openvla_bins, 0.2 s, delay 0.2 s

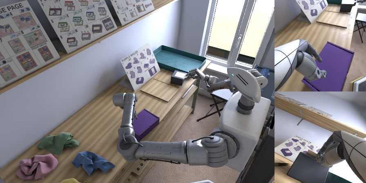R 453 -143 1925, -89 14 43, -34 -83 -44, 0, tips 18 47 133, 18 58 135, 7 47 76, -11 44 69. L -10 163 1464, 45 80 40, 12 39 -91, 17, tips 15 -28 135, 17 -74 135, 7 -47 80, -11 -44 71. Base. Camera 1172, -1 -78 -62

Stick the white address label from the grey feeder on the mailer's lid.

127 111 114 128 128 128 0 128 128 129 128 128 128 128 128 127 128 128 126 128 128 128 128 128 128 41 128 128 128 128 128 128 128 128 128 128 128 128 128 128 128
